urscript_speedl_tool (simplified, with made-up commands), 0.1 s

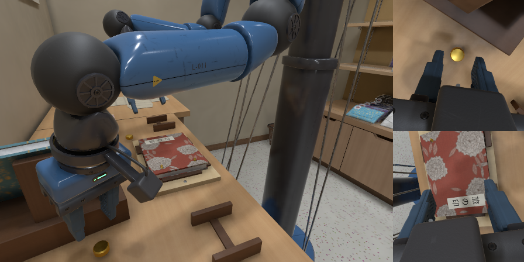R -127 167 559, 36 86 -36, -90 22 -37, 66. L -154 249 244, -20 97 16, 61 0 79, 39. Base. Camera 323, 0 40 92, 100 0 0

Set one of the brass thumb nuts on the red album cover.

right: speedl(in_tool([0.000, 0.000, 0.000, 0.00, 0.00, 0.00]), a=5)
right: rq_move(76)
left: speedl(in_tool([-0.013, -0.001, 0.048, 0.00, 0.00, 0.00]), a=5)
left: rq_move(149)
set_base([0.000, 0.000, 0.00])
